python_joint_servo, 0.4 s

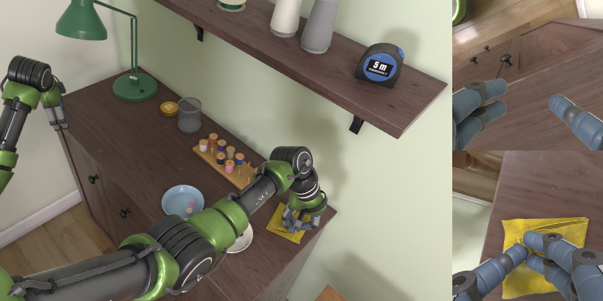R joints -9 43 48 -37 -78 -107, 733 -178 41, -2 2 -100, -49 87 3, 0, tips 0 -8 145, 12 5 147, -12 4 147. L joints 39 -5 127 -16 -82 -152, 376 487 102, 10 1 -100, 37 93 5, 39, tips 0 29 145, 12 -27 147, -12 -27 147. Torso joints 606. Camera 229 -405 823, 48 51 -72, 78 -62 8
right.servo_j([-0.159, 0.754, 0.833, -0.641, -1.365, -1.864])
right.gripper.move(0.000)
right.move_thumb(0.000, -0.008, 0.145)
right.move_index(0.012, 0.005, 0.147)
right.move_middle(-0.012, 0.004, 0.147)
left.servo_j([0.678, -0.087, 2.223, -0.282, -1.435, -2.660])
left.gripper.move(0.039)
left.move_thumb(0.000, 0.029, 0.145)
left.move_index(0.012, -0.027, 0.147)
left.move_middle(-0.012, -0.027, 0.147)
torso.move(0.606)

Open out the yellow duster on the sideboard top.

right.servo_j([-0.166, 0.634, 1.247, -0.609, -1.471, -2.067])
right.move_thumb(0.000, 0.002, 0.141)
right.move_index(0.012, -0.003, 0.143)
right.move_middle(-0.012, -0.003, 0.143)
left.gripper.move(0.040)
left.move_thumb(0.000, 0.029, 0.146)
left.move_index(0.012, -0.028, 0.147)
left.move_middle(-0.012, -0.028, 0.147)
